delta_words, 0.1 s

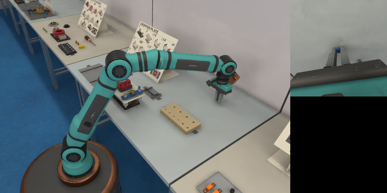R 410 819 1074, 0 100 0, -55 0 84, 13. Base. Camera 1700, 0 59 80, 100 1 0

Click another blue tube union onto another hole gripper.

R left 49 up 34 near 6 tipaway 0 close 13 B500500500
